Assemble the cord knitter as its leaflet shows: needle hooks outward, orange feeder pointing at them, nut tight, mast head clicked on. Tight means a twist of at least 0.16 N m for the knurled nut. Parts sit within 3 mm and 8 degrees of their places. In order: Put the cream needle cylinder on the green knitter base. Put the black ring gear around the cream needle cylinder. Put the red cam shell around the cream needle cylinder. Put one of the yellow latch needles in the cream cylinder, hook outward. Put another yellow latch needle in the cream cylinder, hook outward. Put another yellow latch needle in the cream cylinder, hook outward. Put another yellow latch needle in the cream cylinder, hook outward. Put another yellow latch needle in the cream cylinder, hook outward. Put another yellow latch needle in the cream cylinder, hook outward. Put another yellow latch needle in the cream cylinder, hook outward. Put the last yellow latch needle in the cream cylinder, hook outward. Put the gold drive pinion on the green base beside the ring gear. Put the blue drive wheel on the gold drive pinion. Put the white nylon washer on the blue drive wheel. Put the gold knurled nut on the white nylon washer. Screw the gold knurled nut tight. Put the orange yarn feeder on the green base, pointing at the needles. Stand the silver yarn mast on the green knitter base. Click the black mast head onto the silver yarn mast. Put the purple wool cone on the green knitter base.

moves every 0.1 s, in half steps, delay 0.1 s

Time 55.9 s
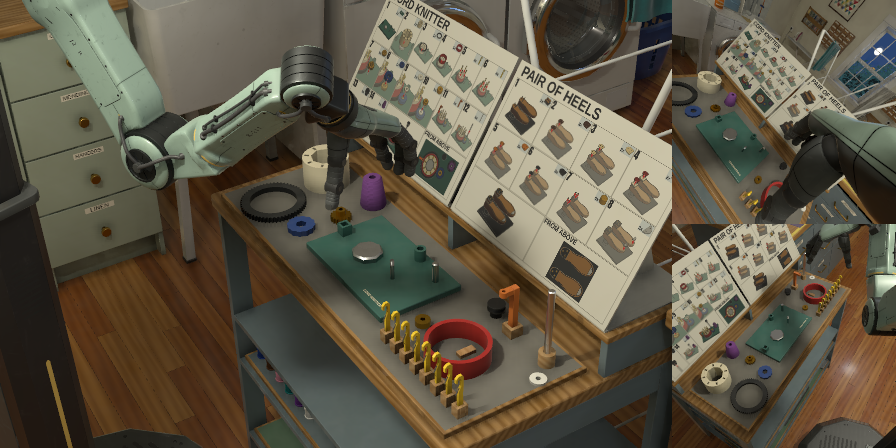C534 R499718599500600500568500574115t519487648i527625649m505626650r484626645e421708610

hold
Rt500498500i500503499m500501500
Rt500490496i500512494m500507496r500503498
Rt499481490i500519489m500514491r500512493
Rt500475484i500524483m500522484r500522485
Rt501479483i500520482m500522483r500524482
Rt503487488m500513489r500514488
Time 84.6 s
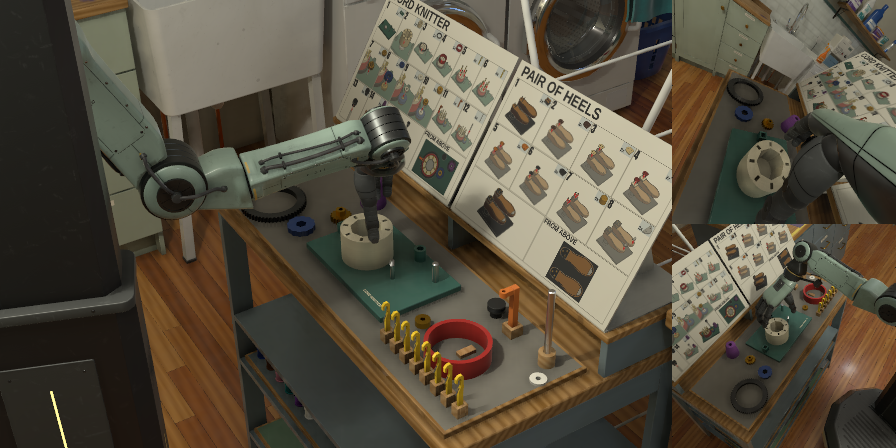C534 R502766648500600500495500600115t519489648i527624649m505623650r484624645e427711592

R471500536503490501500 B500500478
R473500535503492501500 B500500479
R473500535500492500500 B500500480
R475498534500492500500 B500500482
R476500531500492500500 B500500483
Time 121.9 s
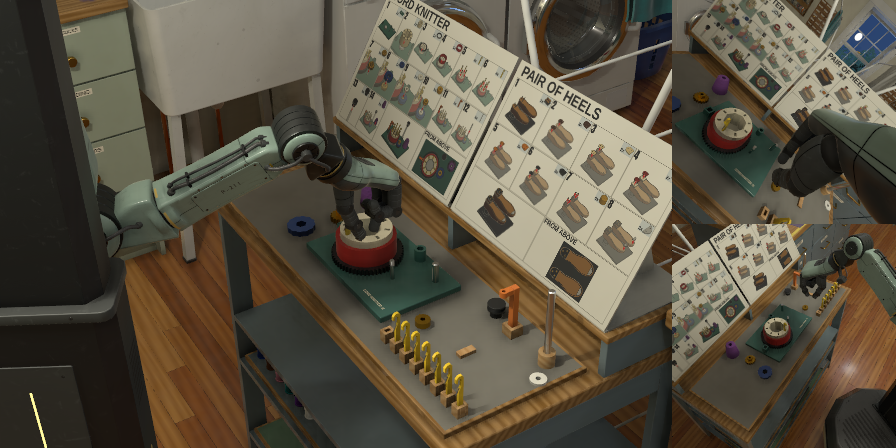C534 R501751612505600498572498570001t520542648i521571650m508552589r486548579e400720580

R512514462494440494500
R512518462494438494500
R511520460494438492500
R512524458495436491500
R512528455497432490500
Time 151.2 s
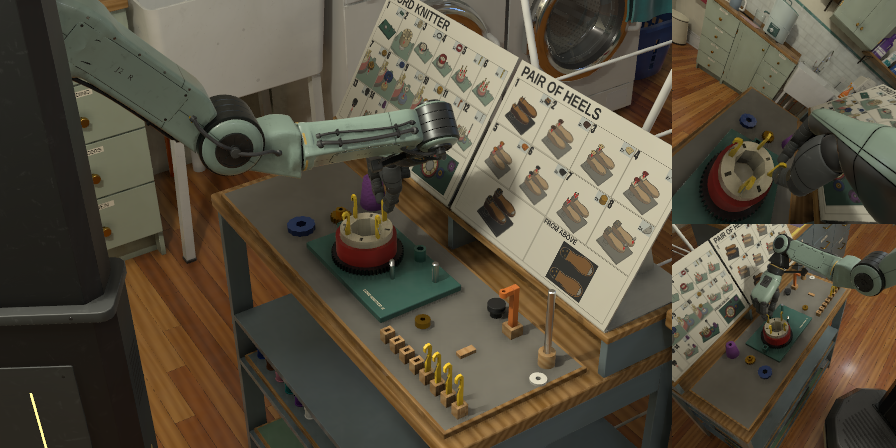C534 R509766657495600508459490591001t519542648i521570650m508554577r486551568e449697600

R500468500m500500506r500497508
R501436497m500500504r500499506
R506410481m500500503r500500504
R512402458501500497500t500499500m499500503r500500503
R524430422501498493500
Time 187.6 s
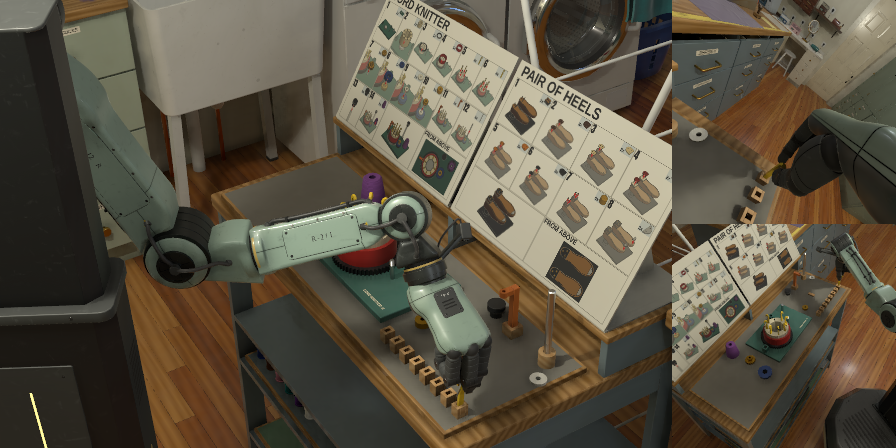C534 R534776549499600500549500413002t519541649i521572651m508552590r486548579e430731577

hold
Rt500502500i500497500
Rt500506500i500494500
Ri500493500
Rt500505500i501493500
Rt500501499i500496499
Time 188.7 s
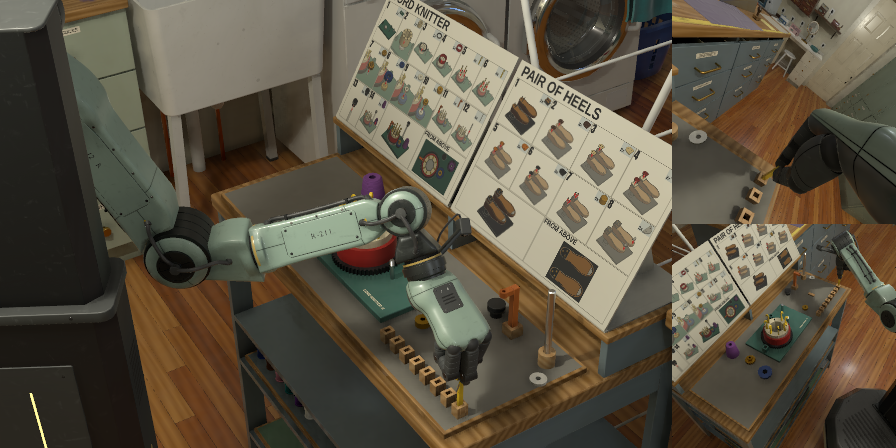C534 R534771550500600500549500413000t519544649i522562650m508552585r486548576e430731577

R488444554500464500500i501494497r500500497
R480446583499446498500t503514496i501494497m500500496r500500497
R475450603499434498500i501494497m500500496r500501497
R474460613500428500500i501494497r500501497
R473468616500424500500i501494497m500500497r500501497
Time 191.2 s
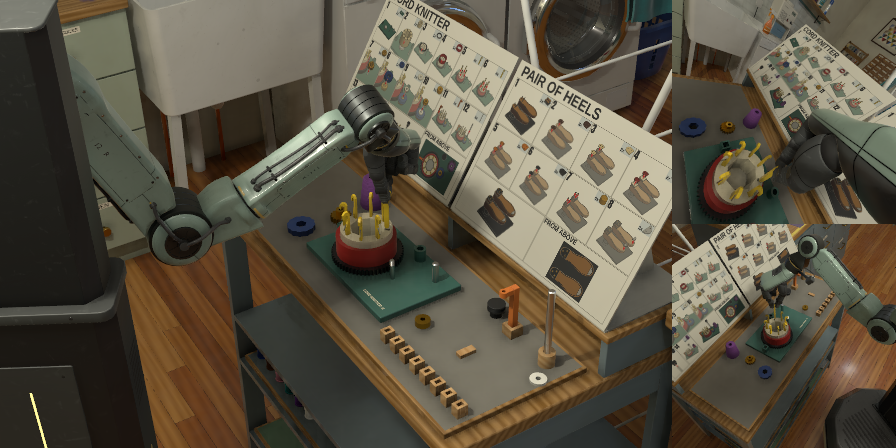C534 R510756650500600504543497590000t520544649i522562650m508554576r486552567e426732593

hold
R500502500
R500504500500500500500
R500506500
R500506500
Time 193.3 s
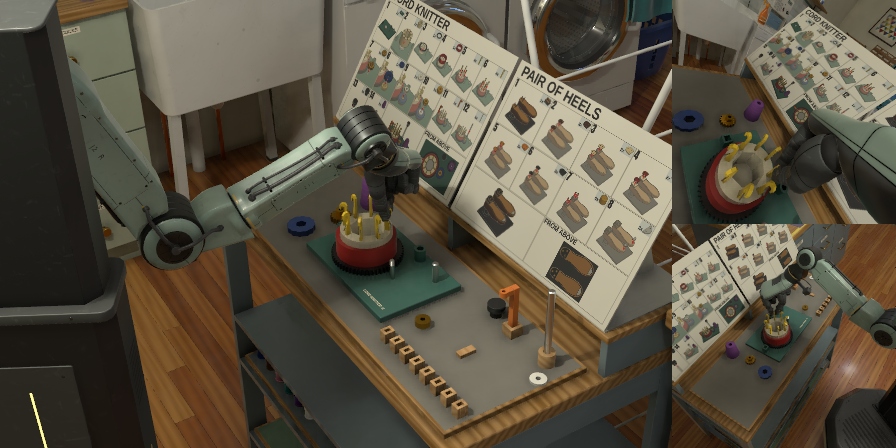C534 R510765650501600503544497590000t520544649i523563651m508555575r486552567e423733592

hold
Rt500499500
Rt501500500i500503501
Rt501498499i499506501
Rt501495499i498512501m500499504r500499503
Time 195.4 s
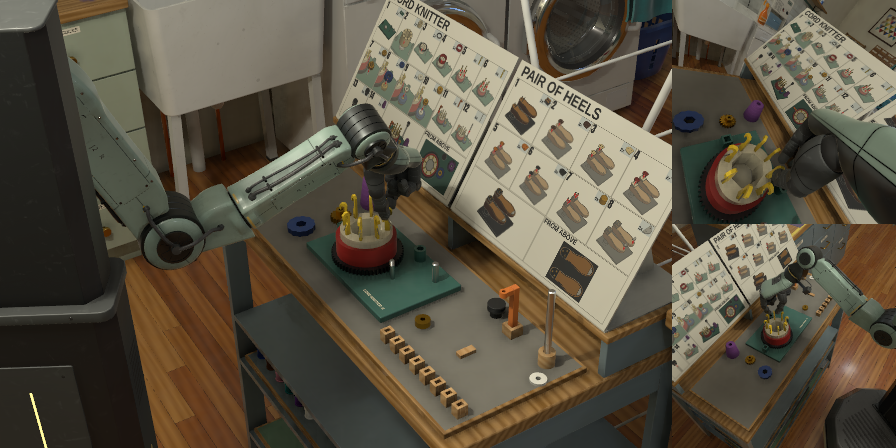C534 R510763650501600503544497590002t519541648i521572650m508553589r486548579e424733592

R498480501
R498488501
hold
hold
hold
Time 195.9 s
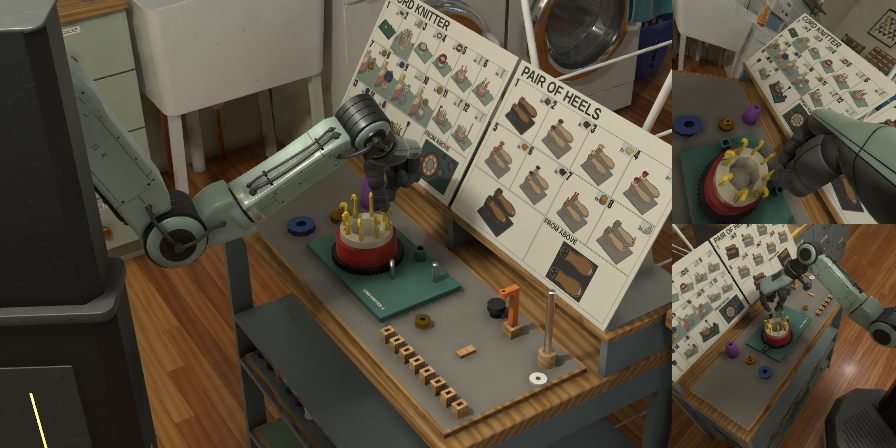C534 R510760651501600503544497590002t519541648i521572650m508553589r486548579e424733592

R489488522500504500500t500497500i500502500
R475474547498510501500t500494500i499506500
R460470571498514501500t500492500i499508500
R450476585498516501500
R447502592498518501500
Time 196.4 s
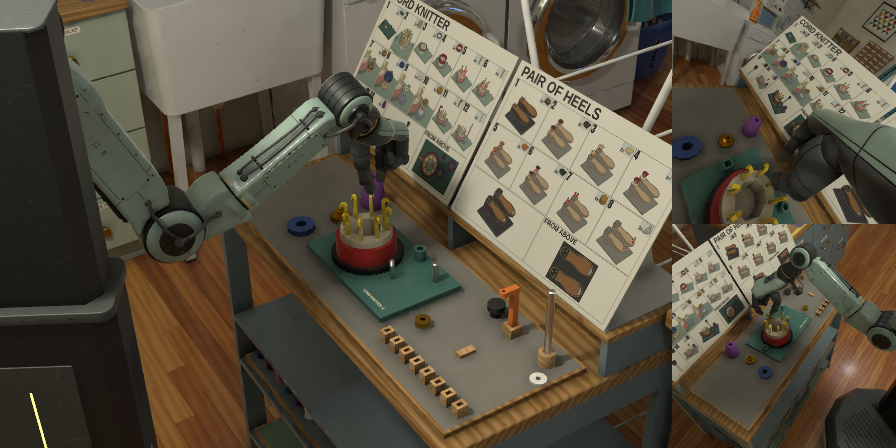C534 R502755665500600502553498585013t519534648i521579650m508553589r486548579e421733598

R450532590498518501500
R455560578498516501500
R461578568500514500500
R470588554500510500500
R476588540500508500500
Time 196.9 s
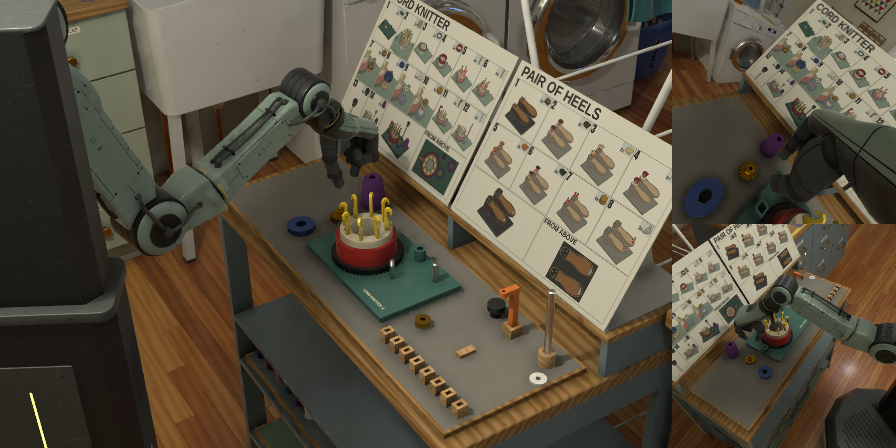C534 R490771685499600500565501576014t519533648i520580650m508553589r486548579e413735603

R485570524
R494550510502502499500
R499526503
hold
hold
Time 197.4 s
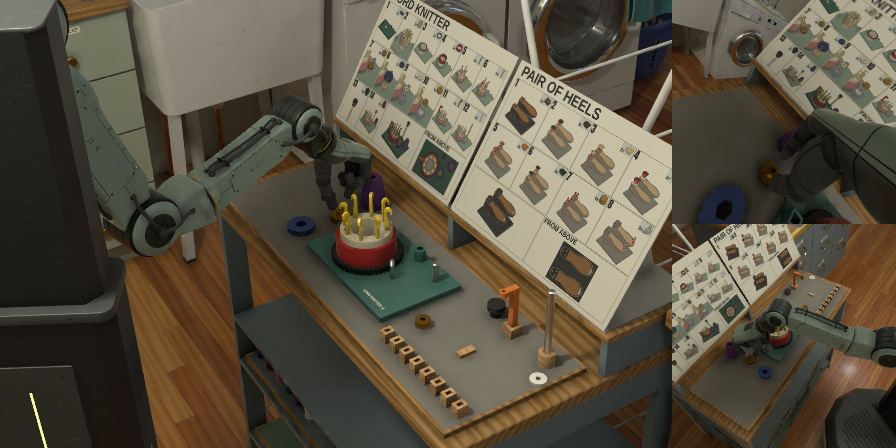C534 R488783688499600500566500575014t519533648i520580650m508553589r486548579e411735603

hold
R500516500
R500532500
R499532498
R500522500
R500512500
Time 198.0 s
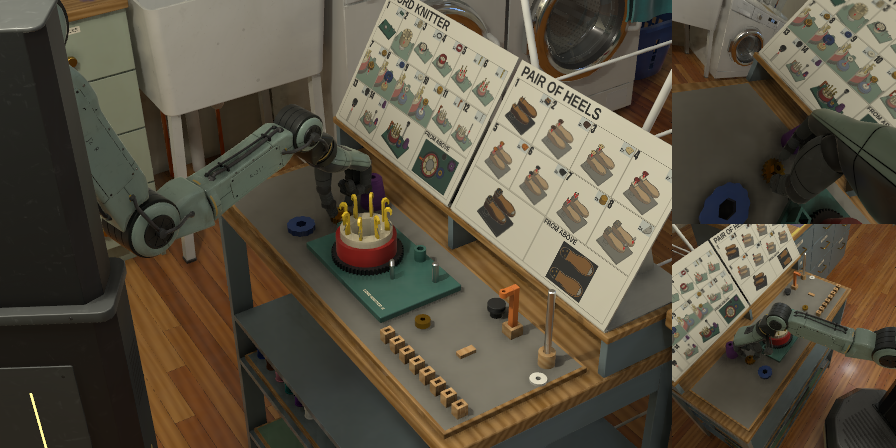C534 R488788688499600500566500575014t519533648i520580650m508553589r486548579e410735603

hold
hold
Rt500502500i500498500
Rt500505500i500495500
hold
Rt500504500i500495500
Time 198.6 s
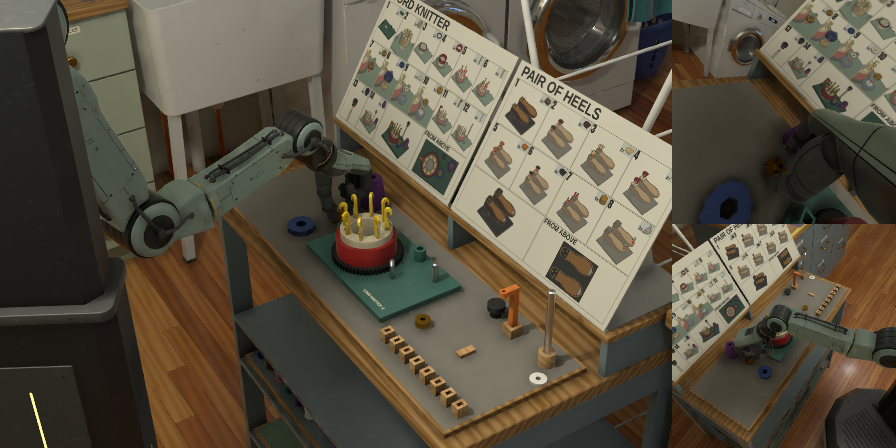C534 R488789688500600500566500575010t519536648i521577650m508553589r486548579e410735603

Rt500503500i501495500
Rt500504500i501495500
Rt500501500i500497499
Rt501505498i501493497m500500499r500500499
Rt501510497i502488496m500500496r500500496
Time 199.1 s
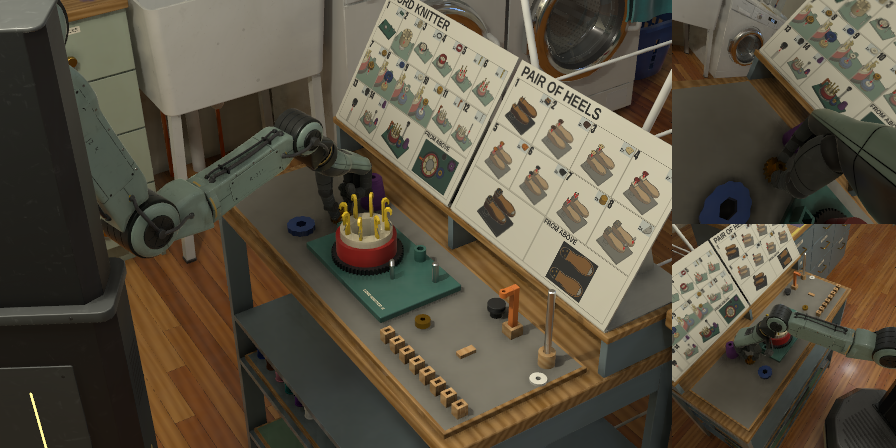C534 R488789688500600500566500575006t519538649i521573650m508553589r486548579e410735603

Rt501512496i502487496
Rm500500496r500500496
R499494498m500500496r500500497
R504466491m500500496r500500497
R509430482m500500496r500501497
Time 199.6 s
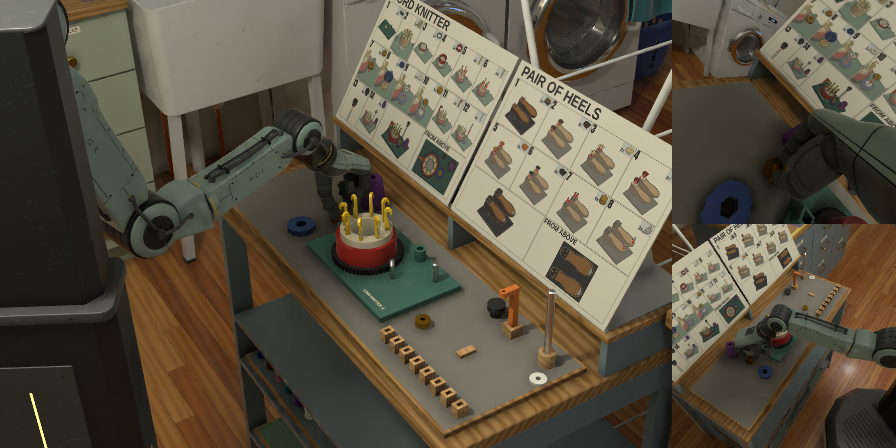C534 R488786688500600500566500575005t519538648i521573650m508553583r486548573e410736602

R514398467500496500500
R520384453500494500500m500500496r500501497
R526384439500494500500
R531394425498492501500m500500497r500501497
R538410410498490501500m500501498
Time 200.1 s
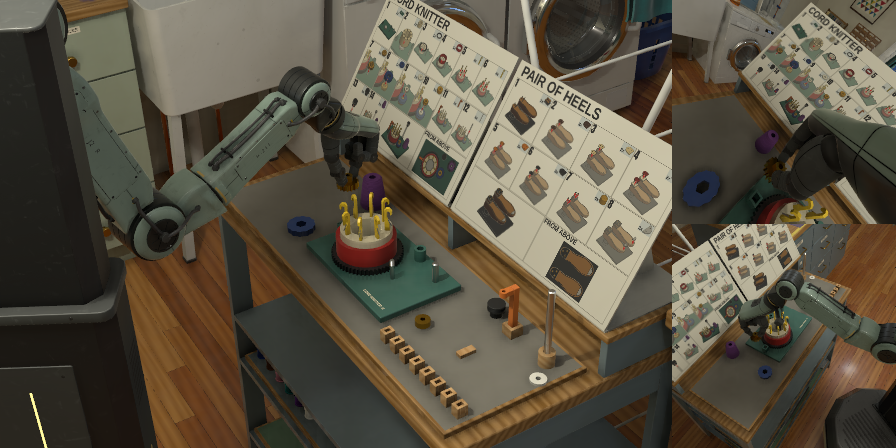C534 R494758673500600501563499578005t519538648i521573650m508553578r486550569e415735600

R542426396498488501500
R546454385498488501500r500501499
R550484381498488501500
R550516381498488501500
R543544393498488501500
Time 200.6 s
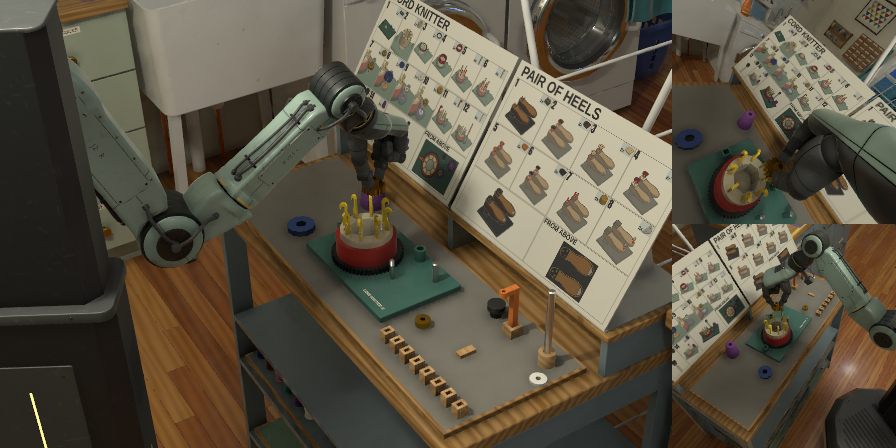C534 R508749643501600500553499584006t519539648i521573650m508554576r486551567e424733591

R528580433
R512606471500498500500
R501596493
R498566501
R499532503499500498500
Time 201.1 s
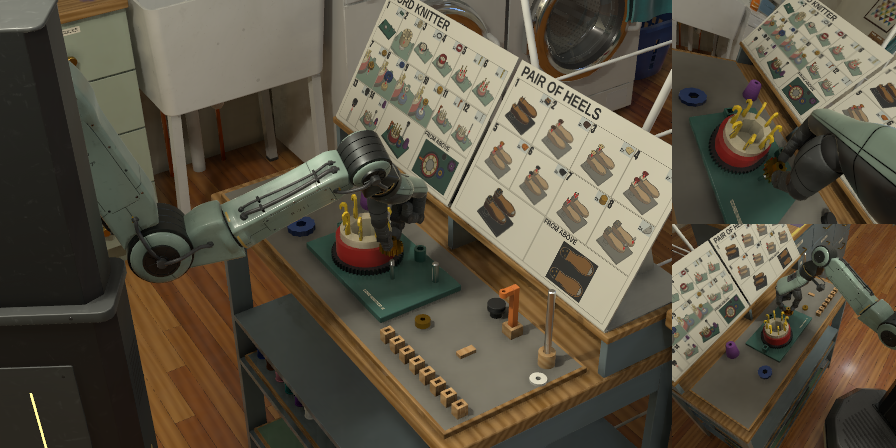C534 R512772633500600500550500586006t519538648i521573650m508554576r486551567e419735586

hold
hold
hold
R500502500504502500500
R502506499509502500500
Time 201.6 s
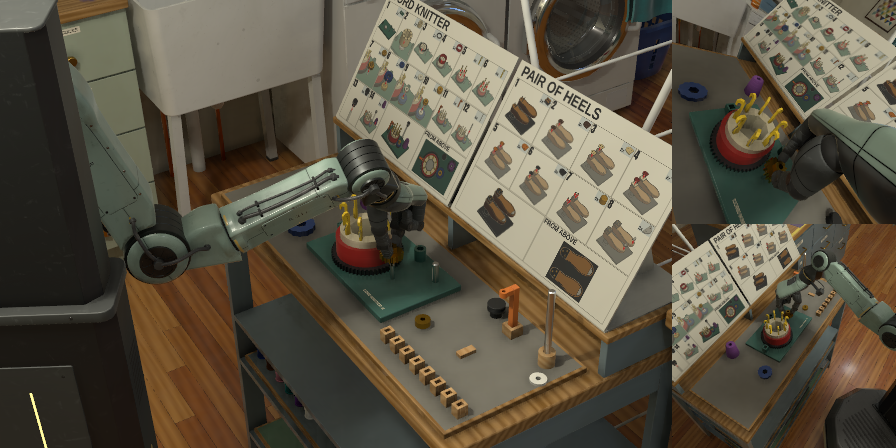C534 R511773634500600501551499586006t519538648i521573650m508554576r486551567e418736586

R502506499
R499504498
R498504501
R500506500
R500506500
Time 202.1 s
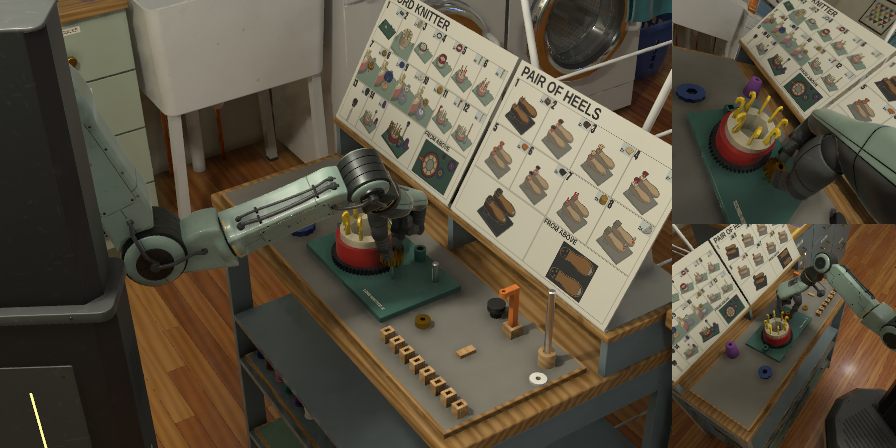C534 R512775634500600504551497586006t519538648i521573650m508554576r486551567e418736585

R500506500
R500504500
hold
hold
R498512501
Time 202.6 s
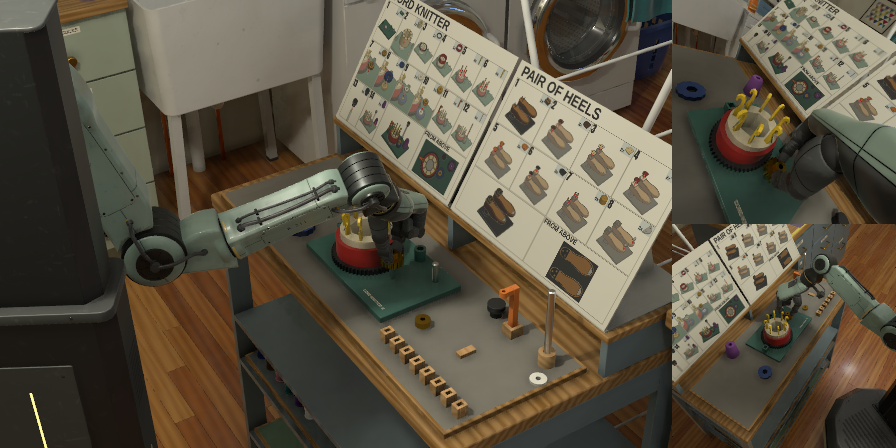C534 R512776634500600504551497586006t519538648i521573650m508554576r486551567e418736585

R500526500
R500530500
R499528498
R499524498
R500518500
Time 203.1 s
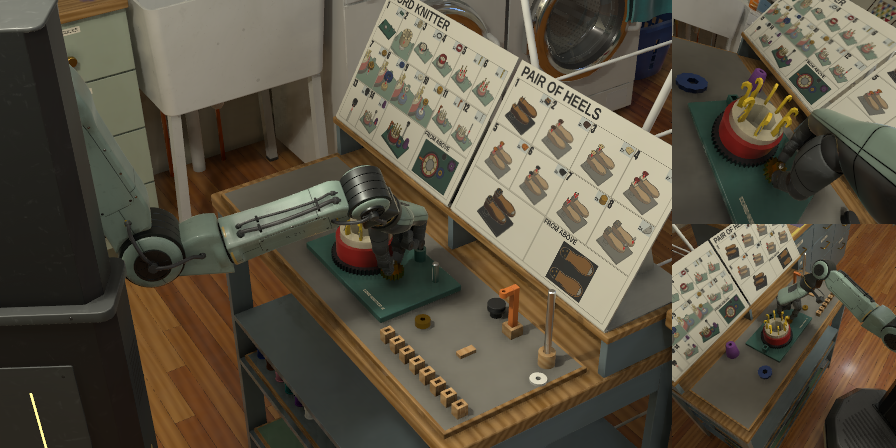C534 R512784633500600504551497586006t519538648i521573650m508554576r486551567e417736585

R500510500
hold
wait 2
Rt501507498i501492497m500500502r500499503
Rt500501500i500499499m500500505r500497507
Rt500496501i499505500m500497509r500499509
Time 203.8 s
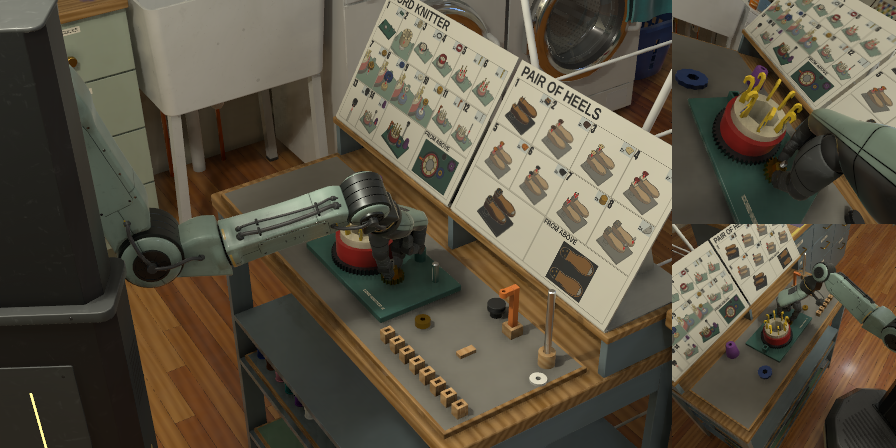C534 R512785634500600504551496586006t519538648i521573650m508554577r486551569e416736585

Rt500495501i499506500m500499510r500500508
Rt500495500r500500506
Rt501495500i500502500m500500503
Rm500500502
R498498501t500499500
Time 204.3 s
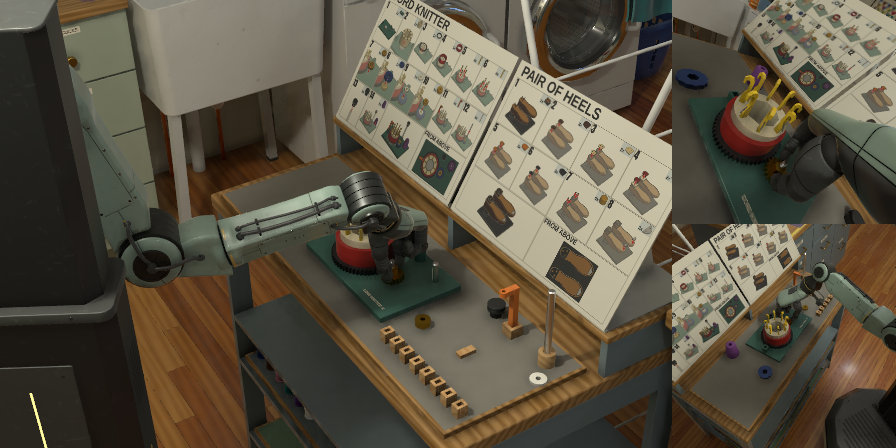C534 R512785633500600504551497586014t520532649i520579650m508552588r486549580e417736585

R498488501t500501500
R500478500
R500474500
R500476500t500501500
R500486500
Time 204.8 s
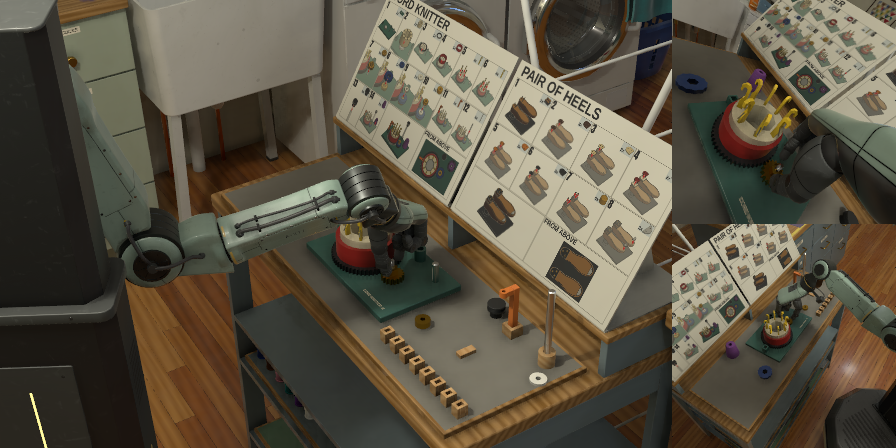C534 R511781634500600504551496586014t520533649i521579650m508552589r486549580e417736585

hold
hold
R500472500t499498500i499502500
R500440500t500494500i499505500
R500408500t500491500i499508500
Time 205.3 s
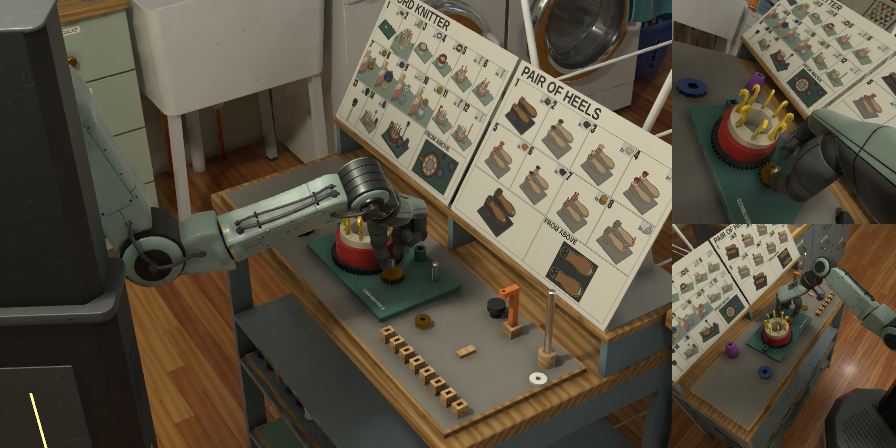C534 R512775634500600504551496586015t520532649i520580650m508552589r486549580e418736585

R494392506501502502500t500489500i499510500
R475400529501506502500t500489500i500511500
R453420557498510501500t500489500i500511500
R433448578496516502500
R422478591496518502500
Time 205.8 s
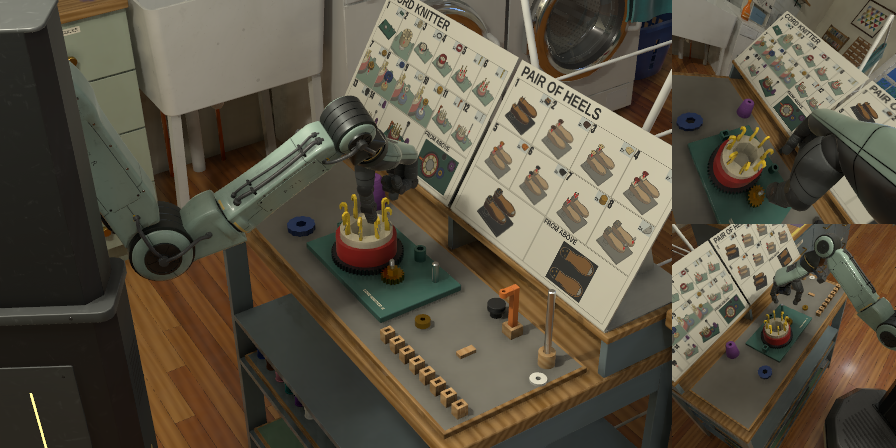C534 R504750642501600504556496582039t519516649i520596650m508553589r486549580e417736590

R418502593498518501500
R422518591498518501500
R426540587498518501500
R431560579500516500500
R439580568500512500500
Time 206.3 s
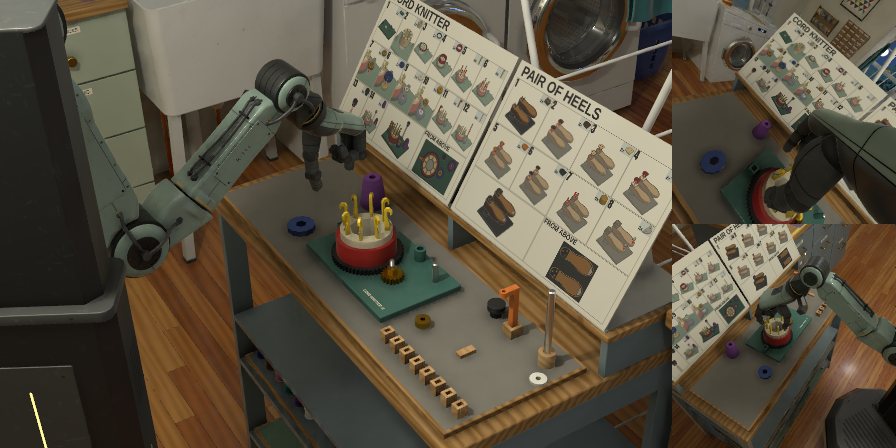C534 R482755666500600501570499571042t520514649i520598650m508553589r486549580e403739593

R448592559500512500500
R456600550500510500500
R465598541500508500500
R477582526
R489558513502502499500
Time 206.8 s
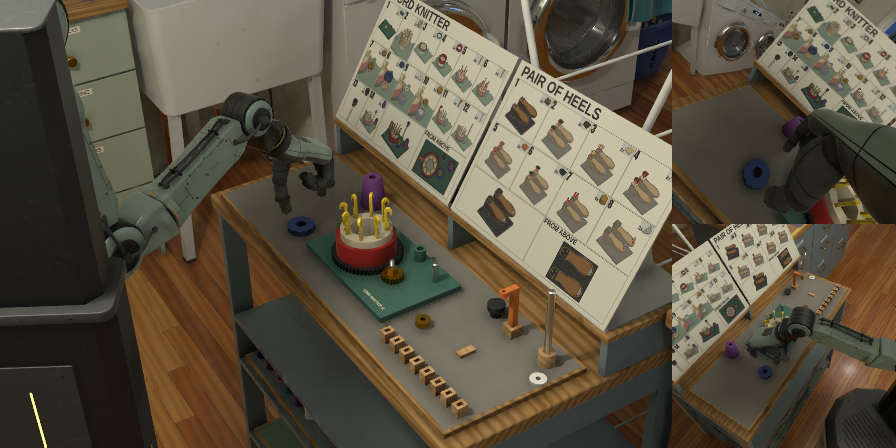C534 R470781680500600499577501564042t520514649i520598650m508553589r486549580e396740592

R495530503
hold
hold
R502500499
hold
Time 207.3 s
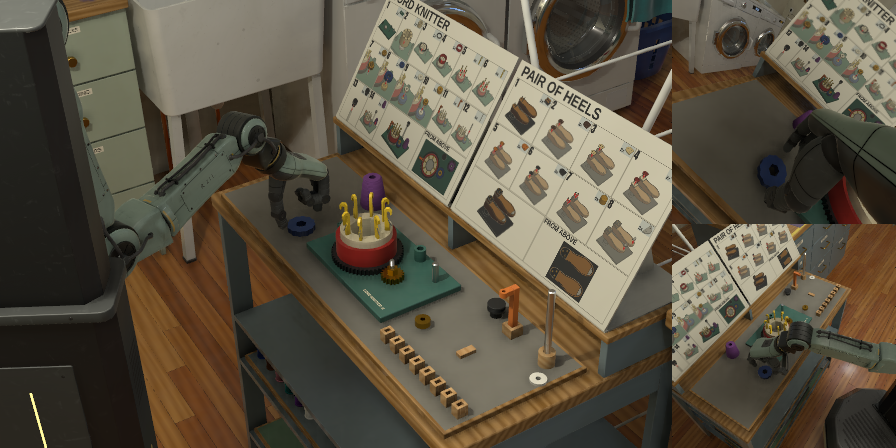C534 R469786681500600500577500563042t520514649i520598650m508553589r486549580e395740591

hold
R500514500
R500528500
R500528500
R500520500
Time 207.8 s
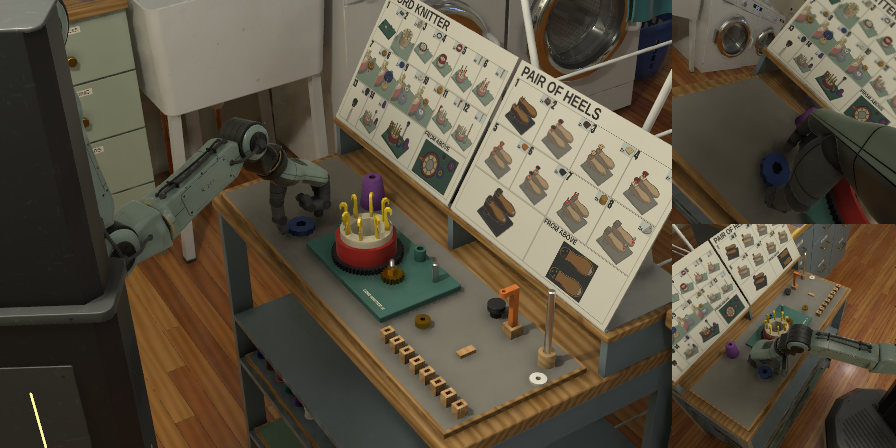C534 R469791681500600500577500563042t520514649i520598650m508553589r486549580e395740591

R500512500
hold
hold
Rt500505500i500496500
Rt500506500i500495500
hold
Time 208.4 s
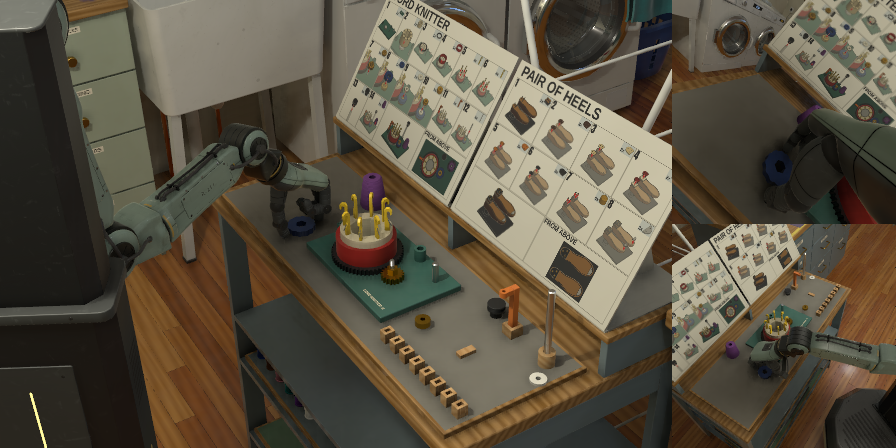C534 R469792681501600500577499563040t520516649i519597650m508553589r486549580e395740591

Rt500505500i500495500
Ri500495500
Rt500504500i500495500
Rt500504500i500494500
Rt500504500i500494500
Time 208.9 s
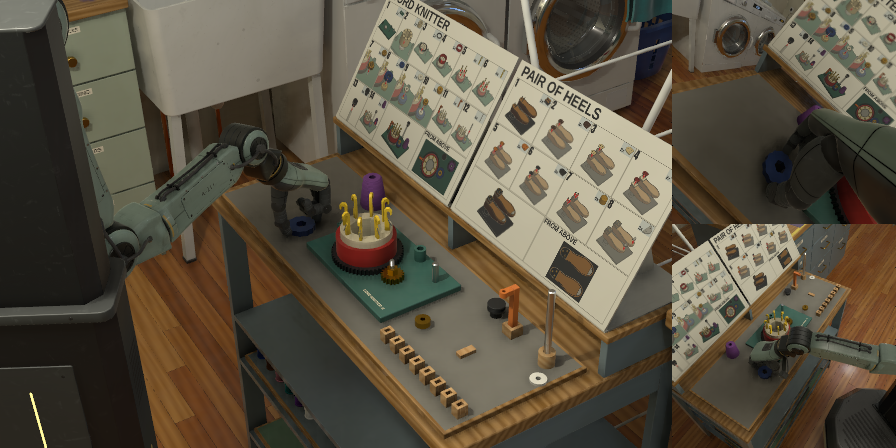C534 R469792681501600500577499563031t519521649i519591650m508553589r486549580e395740591

Rt500499500i500498500
Rt500504499i501495499r500500499
Rt501509498i502490498m500500496r500500496
Rt501513498i502487498
Rm500500496r500500496
Rt501513498i502487498m500500496r500500497
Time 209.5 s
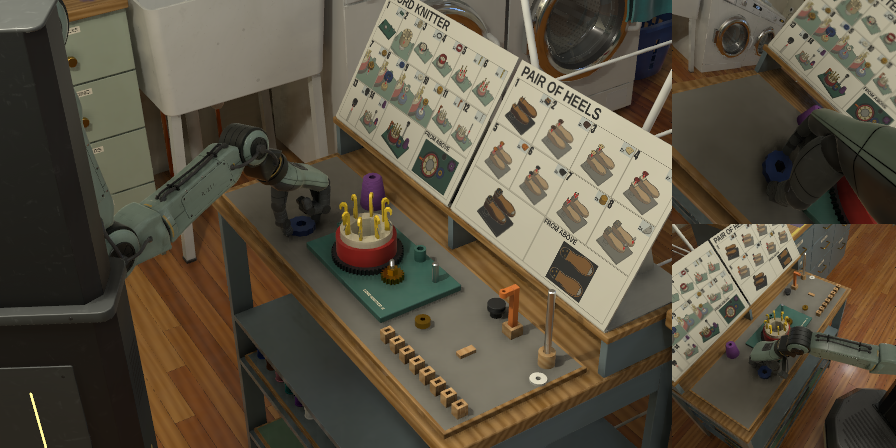C534 R469792681501600500577499563029t520523648i520589650m508553585r486549576e395740591

R503486496m500500496r500500497
R507456492m500500496r500501497
R516422483
R524400472i501487498m500500496r500501497
R531390465499498503500
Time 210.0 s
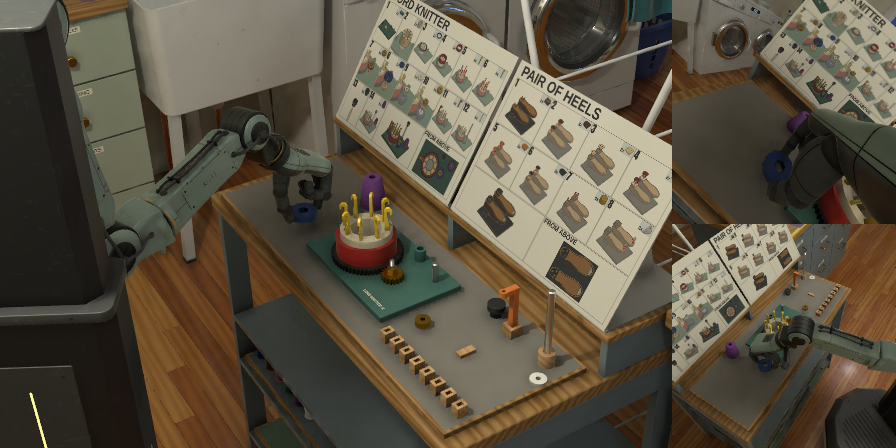C534 R472777678501600500577499563029t520523648i520589650m508553580r486550571e397740591

R538390460m500500497r500501497
R545396452498498501500m500501498r500501497
R552406441498496501500
R562420429500496500500
R569438421500496500500
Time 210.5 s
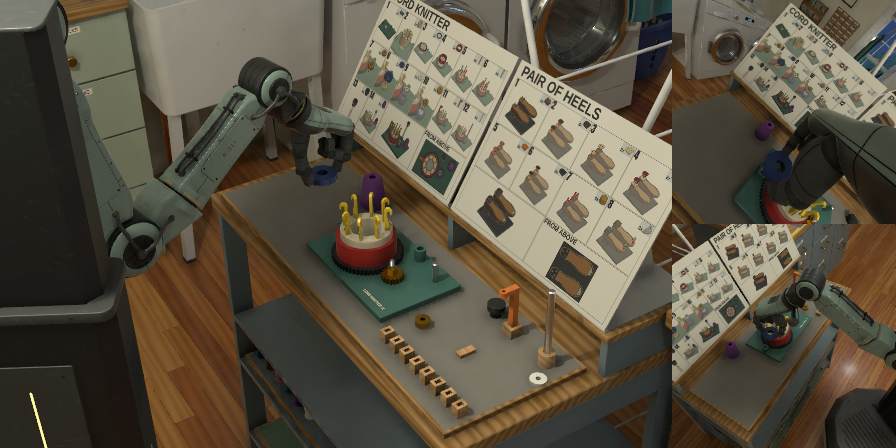C534 R485750663500600501575499566029t520523648i520589650m508554576r486551567e407738594

R575460415498496501500
R579482411498496501500
R578506409498496501500
R575526411497496499500
R560554430499496498500
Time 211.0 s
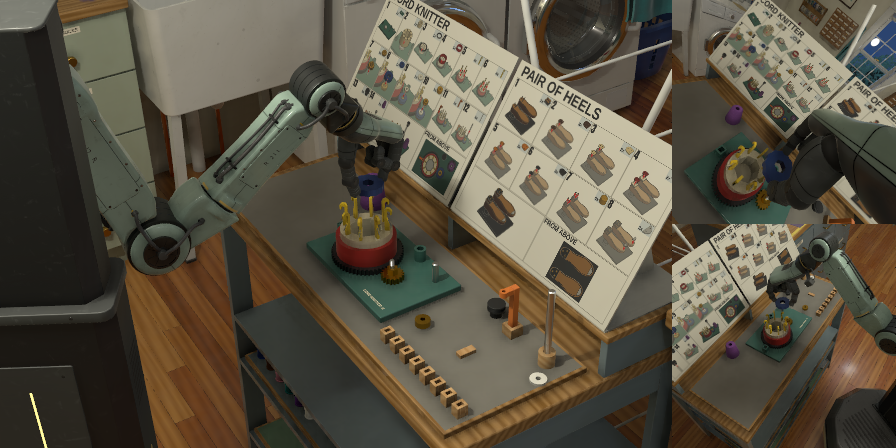C534 R507748639499600500572500569029t520523648i520589650m508554576r486551567e419735590

R535590459
R514612484
R501616497
R498600501
R498572501
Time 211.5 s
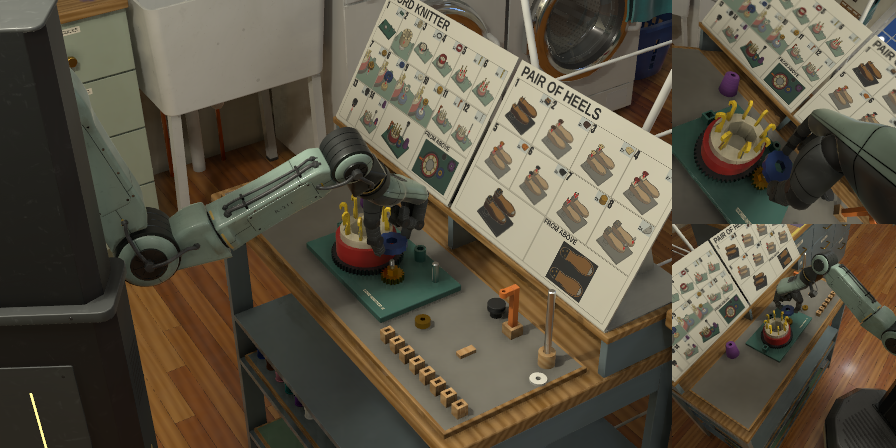C534 R512775633499600500572501570029t520523648i520589650m508554576r486551567e413737586

R496542502
hold
R498502501
hold
hold
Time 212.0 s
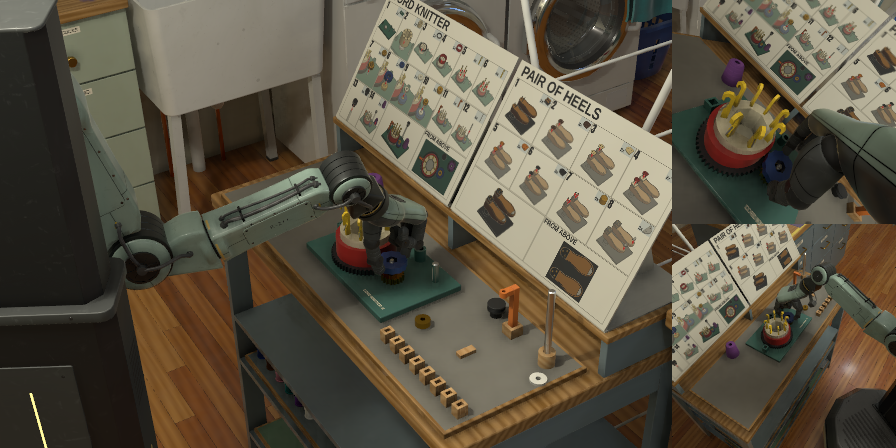C534 R511781633500600500572500569029t520523648i520589650m508554576r486551567e411738586

R500502500
R500504500500502500500
R500504500
R500504500
R500504500
R500504500
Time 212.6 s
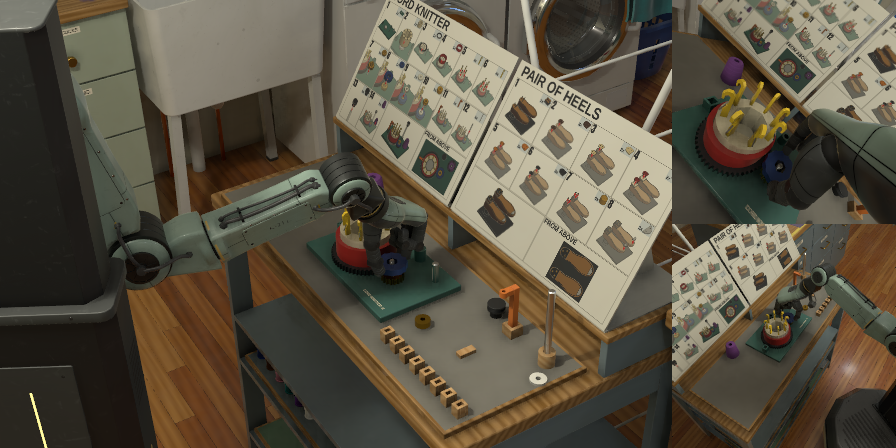C534 R512782633500600500573500569029t520523648i520589650m508554576r486551567e411738586

hold
R500502500
R500502500500496500500
R500500500500494500500
R500500500500504500500
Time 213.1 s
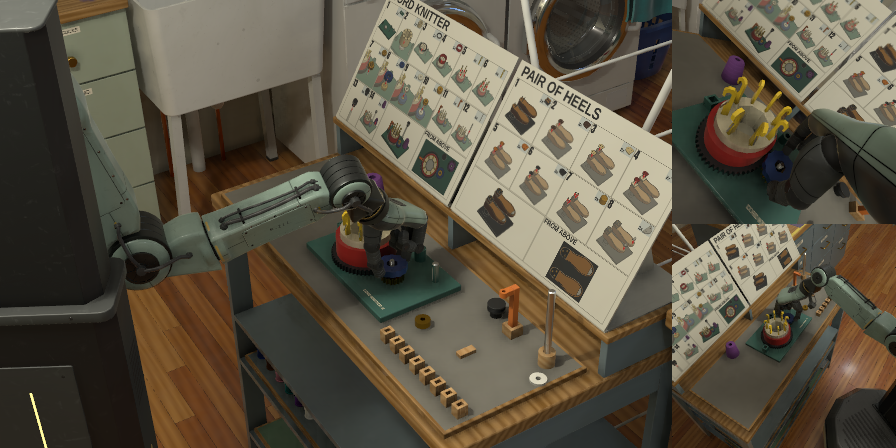C534 R512783633500600500571500570029t520523648i520589650m508554576r486551567e412738586

R498500501500512500500
R497500499500506500500
R499500498502496499500
R502500499500490500500
R502500499500492500500
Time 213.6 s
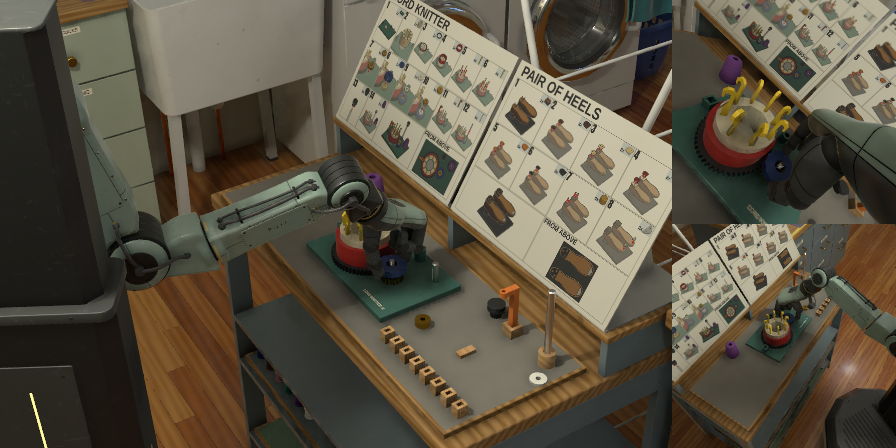C534 R511783633500600500573500569029t520523648i520589650m508554576r486551567e411738586

R500500500500502500500
R500500500500512500500
R501500502500508500500
R498502501500496500500
R498504501
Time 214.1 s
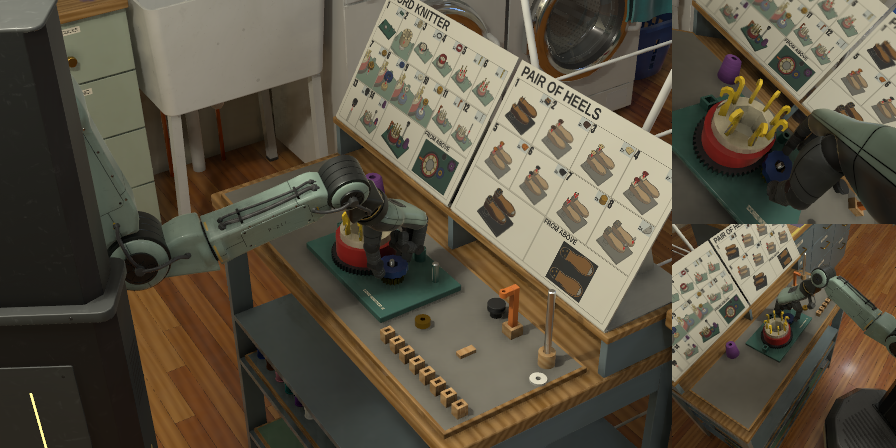C534 R512783633500600500574500567029t520523648i520589650m508554576r486551567e411738586

R500502500
hold
hold
R500506500
R500512500t502512499r500501500
R500510500
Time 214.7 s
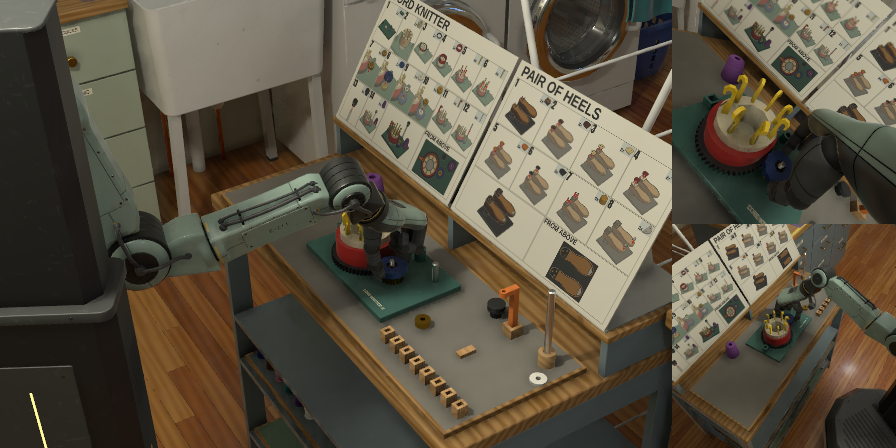C534 R512784633500600500573500569029t520523648i520589650m508554576r486551567e411738586

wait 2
Rt501510499i501491499
Rt500503500i500497500
Rt500499500i500501500
hold
Rt500499500
Rt500499500i500501500
Rt500497500i500503500
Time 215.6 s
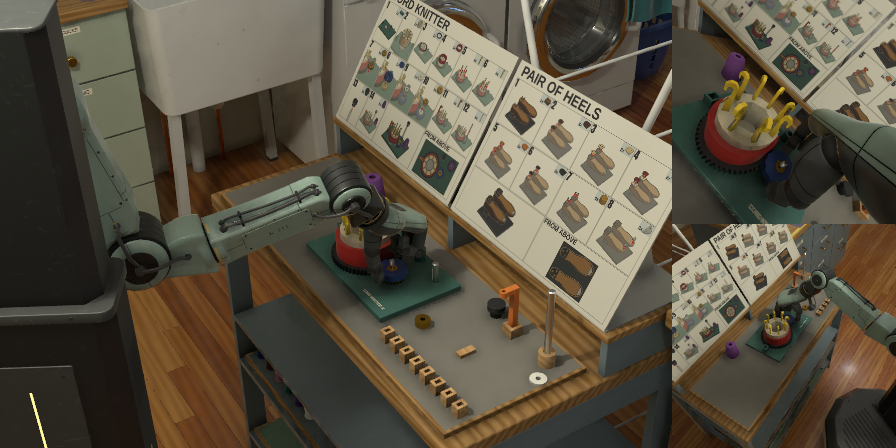C534 R512785633500600500573500569033t520520649i519591650m508554576r486552567e411738586

Rt500494500i500507500m500499504r500498503
Rt500495500i500506500m500499508r500497507
R500500500t500498500m500498509r500497508
R500498500m500500507r500498507
R500484500m500500505r500500505
R500466500m499501504r500500504
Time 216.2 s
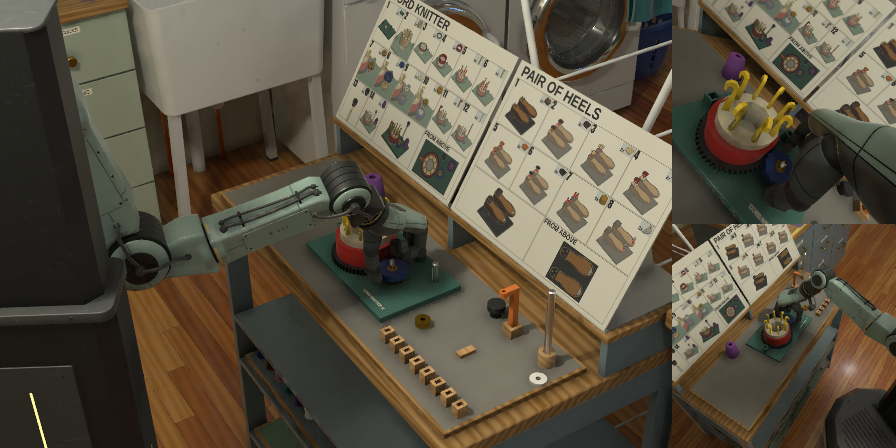C534 R511785633500600500573500569040t520516649i519597650m508552586r486548576e411738586

R500460500
R500462500m500500501
R500476500
hold
hold
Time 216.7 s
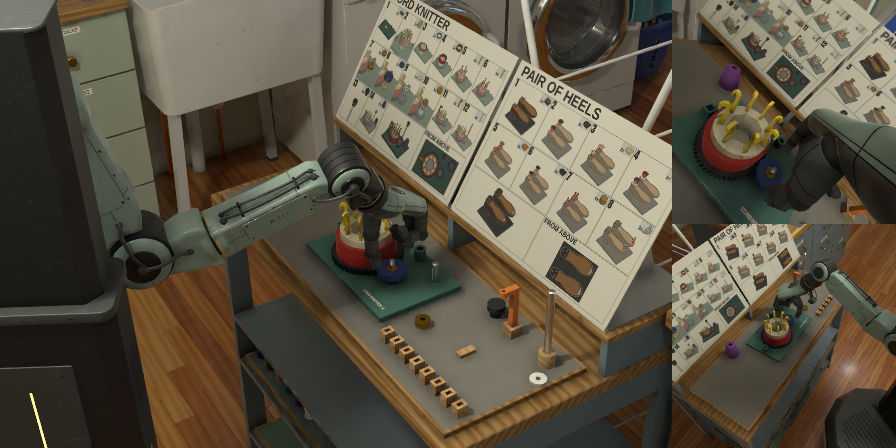C534 R511776633500600500573500569040t520516649i519597650m508552589r486548580e412738586

hold
Rt499499500i500501500
Rt499493501i499508501
Rt499483501i500516501
Rt500479500i500523499
Rt501479497i501516498
Ri501511497
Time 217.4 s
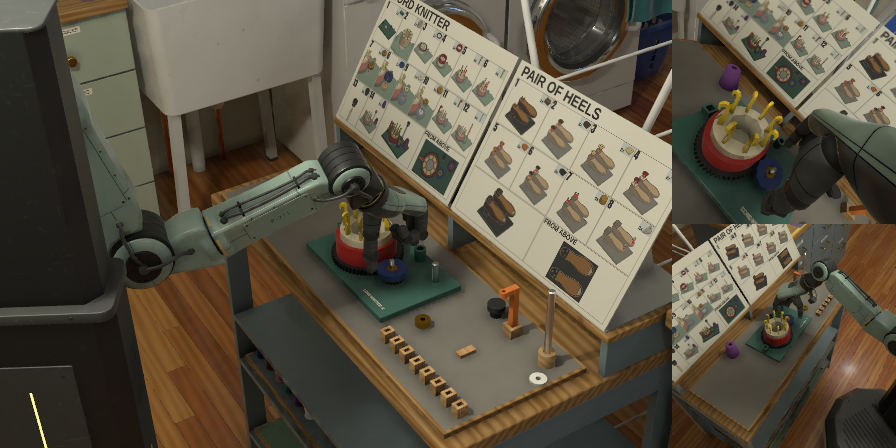C534 R512776633500600500573500569070t519496650i519618650m508552589r486548580e412738586

hold
hold
Ri500501500
Rt500504501i500496501
R500498487500504500500t500510502i500489502
